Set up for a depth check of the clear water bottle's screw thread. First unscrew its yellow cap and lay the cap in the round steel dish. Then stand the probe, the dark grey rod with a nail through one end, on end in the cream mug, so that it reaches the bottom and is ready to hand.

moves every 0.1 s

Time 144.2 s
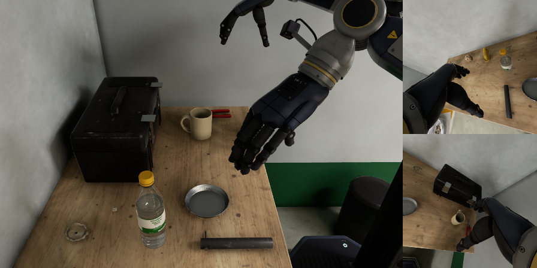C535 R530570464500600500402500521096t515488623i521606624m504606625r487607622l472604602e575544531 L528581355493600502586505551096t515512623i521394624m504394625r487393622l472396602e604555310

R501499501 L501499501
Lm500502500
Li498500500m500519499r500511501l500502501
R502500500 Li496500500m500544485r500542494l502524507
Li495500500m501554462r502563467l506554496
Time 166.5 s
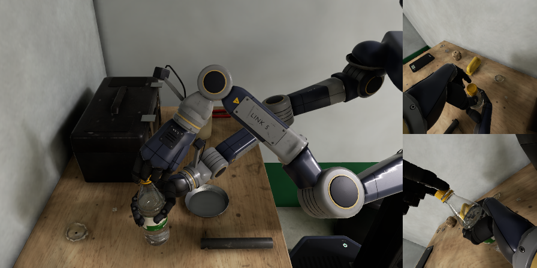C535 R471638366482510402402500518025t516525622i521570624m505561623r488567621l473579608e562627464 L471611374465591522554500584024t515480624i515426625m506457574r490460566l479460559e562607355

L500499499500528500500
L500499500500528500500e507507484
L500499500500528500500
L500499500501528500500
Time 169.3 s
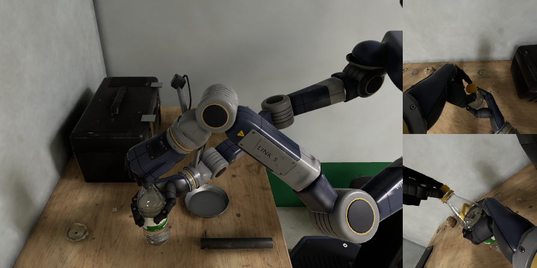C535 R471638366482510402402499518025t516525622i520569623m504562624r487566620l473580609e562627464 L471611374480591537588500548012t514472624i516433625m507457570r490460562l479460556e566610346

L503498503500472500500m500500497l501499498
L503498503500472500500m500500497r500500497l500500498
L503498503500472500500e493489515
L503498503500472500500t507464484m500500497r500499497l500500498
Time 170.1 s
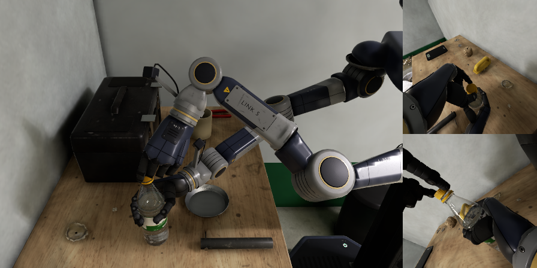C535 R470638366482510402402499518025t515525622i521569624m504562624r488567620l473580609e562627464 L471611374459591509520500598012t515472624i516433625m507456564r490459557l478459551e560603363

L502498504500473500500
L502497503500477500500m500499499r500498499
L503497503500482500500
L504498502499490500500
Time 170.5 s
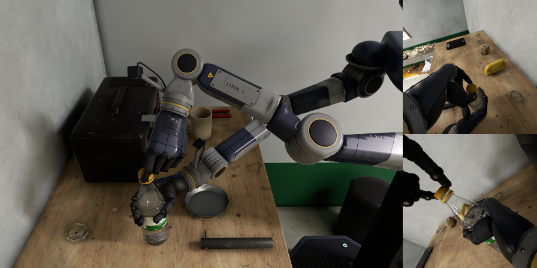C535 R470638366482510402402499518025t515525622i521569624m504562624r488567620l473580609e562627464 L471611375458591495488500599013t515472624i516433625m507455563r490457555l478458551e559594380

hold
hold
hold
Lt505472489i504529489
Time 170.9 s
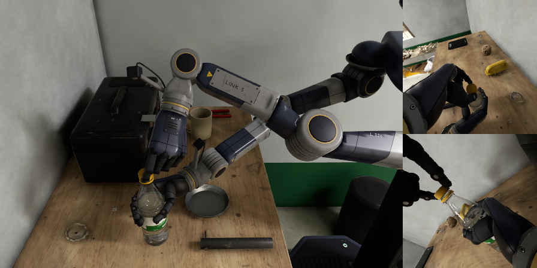C535 R470638366482510402402499518025t515525622i521570624m504562624r488567620l473580609e562627464 L471611374458591494487501599013t515472624i516433625m507455563r490457555l478458551e560593383

L503498501t502490498i501510498
Lt500501500i499499500
Lt500502500i499498500
Lt500503500i499497500
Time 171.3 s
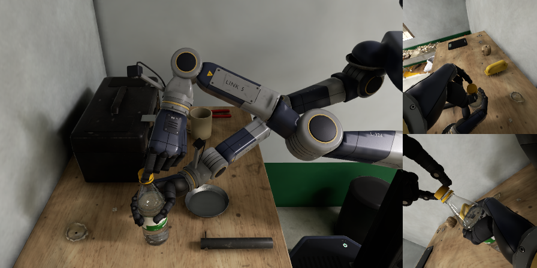C535 R470638366482510402402499518025t515525622i521570624m504562624r488567620l473580609e562627464 L471611374458591494488501599017t515474624i517430626m507455563r490457555l478458551e560593383

Lt500503500i500497500
Lt500506500i499495500m500501505r500502504l500501504
Li499498500m500501506r500501503l500501503
Lt500503500m500500506r500502506l501502505
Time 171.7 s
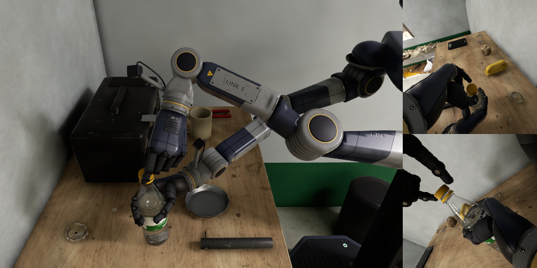C535 R471638366482510402402499518025t515525622i521570624m504562624r488567620l473580609e562627464 L471611374458591494488501599024t515480624i516426626m507456568r490458559l478459554e560592382

Lm500500506l500500503
L502500500500501500500m500501505l500500503
L502499500500507500500t500499500r500500502l500500502
L503498499501514500500m500500502r500500502
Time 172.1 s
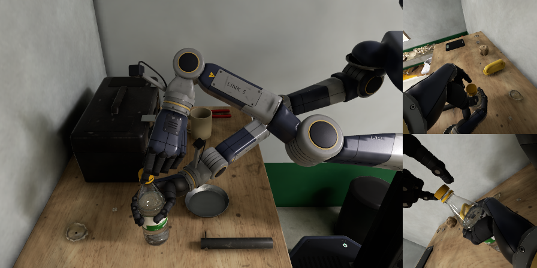C535 R471638366482510402402499518025t515525622i521570624m504562624r488567620l473580609e562627464 L471610375458591498495501600024t515480624i516426626m507457573r490459563l478460557e559594379

L503499498501521500500r500500502l500500502e500518459
L502499498500526500500r500500502
L502499498500528500500l501500501
L501499499500528500500r500500501l501501501
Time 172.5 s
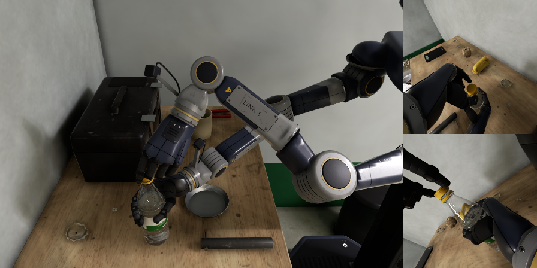C535 R471638366482510402402499518025t515525622i521570624m504562624r488567620l473580609e562627465 L471610374461591514534500594023t515479624i516426626m507456574r490459565l479460559e561602361

L501499499500528500500
L500499499501528500500
L500499499501528500500e509509478
L500498499500528501500
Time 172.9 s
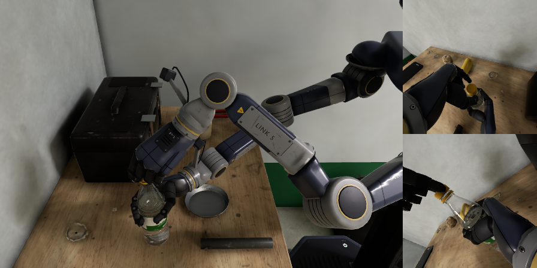C535 R471638366482510402402499518025t515525622i521570624m504562624r488567620l473580609e562627464 L471610374471591530570500571023t515479624i516426626m507456574r490459566l479461560e564608350

L500499499500528501500
Rm500497498r501494498 L500499500500528500500
L500499500500528500500
L499499500500527500500
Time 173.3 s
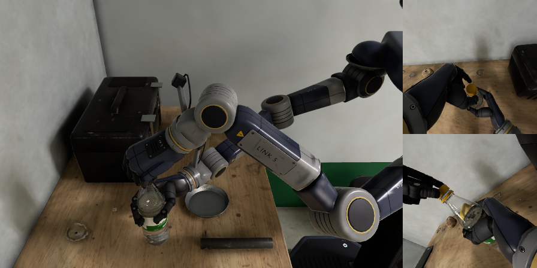C535 R471638366482510402402499518025t515525622i521570624m504561623r488567620l473580609e562627464 L471610374486591539594499535023t515479624i516426626m507456574r490459566l479461560e566610346

L500499500500523500500
L501498501500518501500
L501499502500510501500
hold
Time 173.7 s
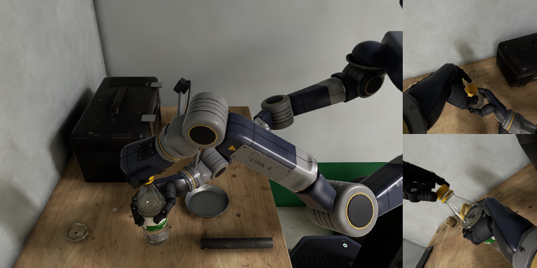C535 R471638366482510402402500518025t515525622i521570624m504561623r488567620l473580609e562627465 L471610374494591542599500514023t515479624i516426626m507456574r490459566l479461560e565607348

hold
hold
L502499500t500496500i500505500
Lt500495500i500506500
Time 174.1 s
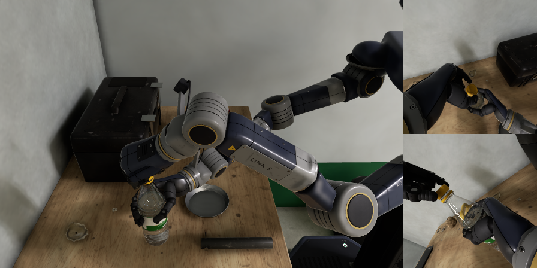C535 R471638366482510402402500518025t515525622i521570624m504561623r488567620l473580609e562627465 L471610374494591542599500514020t515477624i516429626m507456574r490459566l479461560e565607348

Li499507500
Rt505533489m500497499 L501499501t500496500i500507500
Lt500496500i500502499
L502499501500499500500t500494499i501508498m500500499l500500499
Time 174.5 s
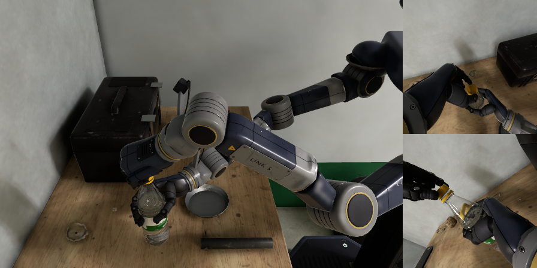C535 R471639366482510402402499518025t516525622i521570624m504561623r488567620l473580609e562627464 L471610373494591542599500514016t516475625i515432626m507456574r490459566l479461560e565607348

L503499502500493500500t501488497i502514496m500500497r500500497l500500497
L503499501500485500500t501483495i503520494
L503499501500478500500m500500497r500500497l501500497
L504499502500474500500t501490497i501514496m500500497r500500497l501499498e500502499
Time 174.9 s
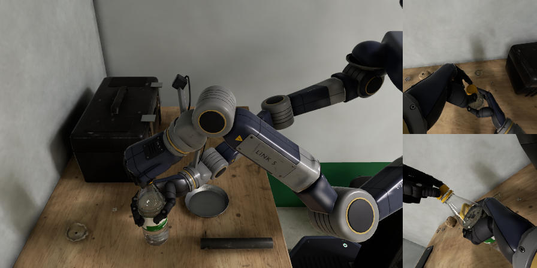C535 R471639366482510402402499518025t516525622i521570624m504561623r488567620l473580608e562627464 L471610373484591539592500539014t515473624i516433626m507456571r491460562l479461556e566610346

L504499503499473500500t501494499i500509498m500500497l501499498e499498502
L503499502499472500500t501493498i500510497m500500497r499500497l500500498e496495508
L503499503500472500500m500500497l500500498
L503499503500472500500t501493499i501509498m500500497r500499497l500500498
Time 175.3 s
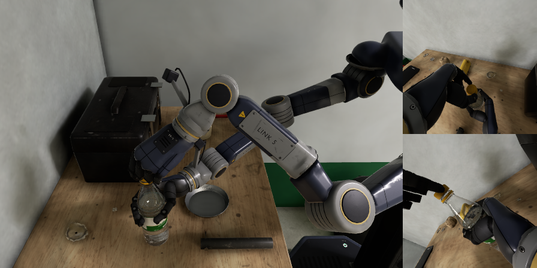C535 R471639366482510402402499518025t515525622i521570624m504561623r488567620l473580608e562627464 L471610374469591528567500574015t515474624i515433625m507456567r490460559l479460554e565608349

L503499503500472500500t501492499i502510498m500500497l500499498
L503499503500472500500t501490498i502512497m500500497r500499498
L503499504500472499500t501488497i502514496m500499498r499499499l500499499
L503499504500472499500t501487497i502515496r499499499l500499499
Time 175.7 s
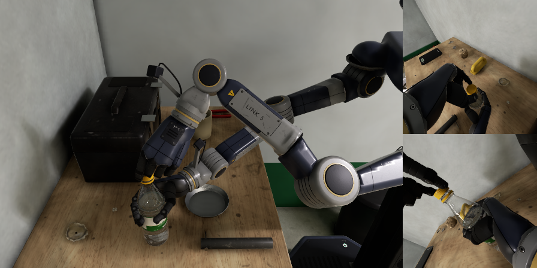C535 R471639366482510402402499518025t515525622i521570624m504561623r488567620l473580608e562627464 L471610374460591513530500595015t515474624i515433626m507456563r490458557l478459552e561604359

L503499504499472500500t501485496i502517495r500499499
L502499504500473500500t501483495i502518494r500499499
L502499504500477500500
Rt505532490m500498500l501498500 L502499503500482500500i503518495
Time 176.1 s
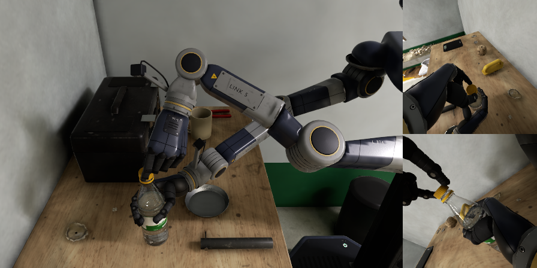C535 R470638366482510402402499518025t515525622i521570624m504562623r488567620l473580608e562627464 L471610374458591497493500600015t516474624i515434625m507455563r490457556l478458551e559595376

L503497502500490500500
L503494501
Lt501486497i501515496m500500499
Lt501492498i501510497
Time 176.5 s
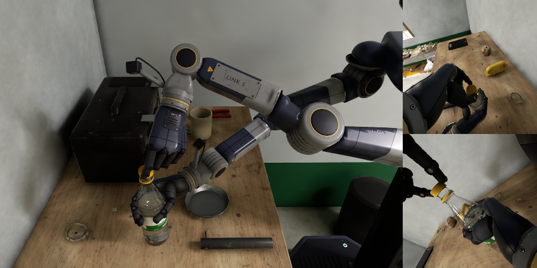C535 R470639366482510402402499518025t516525622i521570624m504562624r488567620l474580608e562627464 L471608374458591495487500599015t515474624i515434625m507455563r490457556l478458551e560590385

Lt501493498i501508498
Ri499482496m500497499 Lm500500501
hold
hold
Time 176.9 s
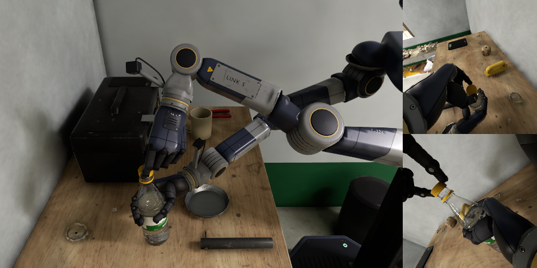C535 R470638366482510402402500518025t516525622i521570624m504562624r488567620l474580608e562627465 L471608374458591495487500599016t515475624i515434625m507455563r490457556l478458551e560590385

Ri499480496l500498500 L504500500
hold
hold
hold
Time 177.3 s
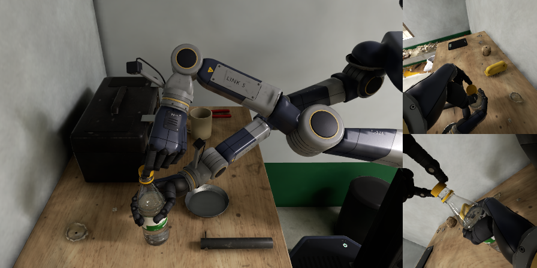C535 R471638366482510402402499518026t516525622i520570624m504562624r488567620l473580608e562627465 L471609374458591495487500599016t515475624i515434625m507455563r490457556l478458551e560591384

Rt504525493i500485497m500498499r500495499 L504499501
Rt501508499i500495500m500499500r500498500l500499500 L504498501500501500500
Rt500499500i500501500m500501500r500501500l500501500 L503496500
Rt500499500i500502500m500502500r500502500l500503500 L503494500500502500500
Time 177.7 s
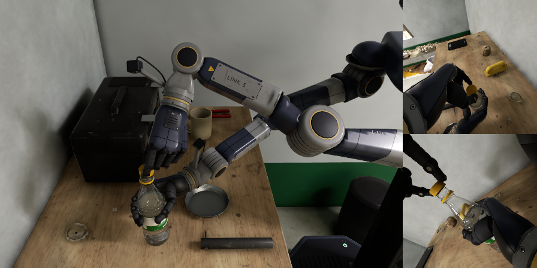C535 R471638366482510402402499518031t515522622i521573624m504563624r488568621l473581608e562627464 L471607374458591495489500599016t515475624i515434625m507455563r490457556l478458551e560591383

Rt500499500i500502500m500504500r500503500 L504491501500503500500
Rt501498500i500503500m500505500r500504500l501503500 L505490500500503500500
Rt500487502i500513501m500518501r500514500l499514498 L507488500500504500500
Rt500475501i500523500m500526501r500518502l499515497 L510487500500505500500
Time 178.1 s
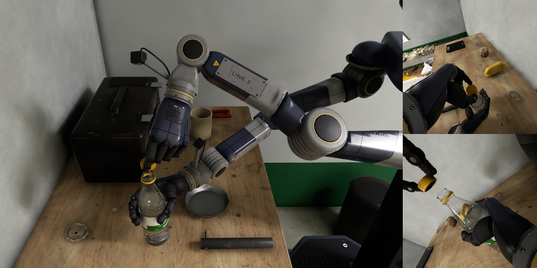C535 R471638366482510402402500518051t515513624i521583625m504576625r488579621l473592607e562627465 L473603374458591498494500600016t515475624i515434625m507455563r490457556l478458551e560590380

Rt500465498i500526500m500524502r500523501l499515495 L513486500500507500500e501503476
Rt500475497i500515500m500522500r500517500l500509496 L516486500500509500500
Rt500493500i500505500r500513499l500504498 L520487501500511500500t502491498
Rt500504502r500508499 L522488502500512500500t502489498i501510498
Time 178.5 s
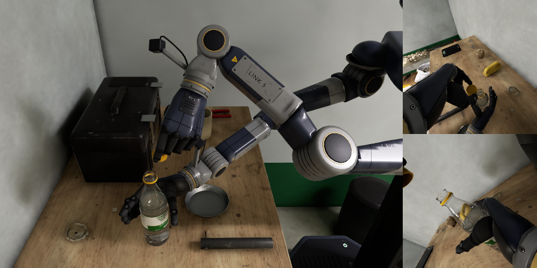C535 R471638366482510402402500518096t515485622i521603625m504601626r488600622l472603603e562627465 L479598375458591503507500600016t516475624i515434625m507455563r490457556l478458551e561593367

R504500506 L522491503500512500500t501487497i501512497
R505499512t500504501 L521495504500512499500t501486497i502514497
R506498521 L519499505500513499500t501484496i503516495m500500499
R509496528 L518503507500513500500t501483496i503517495
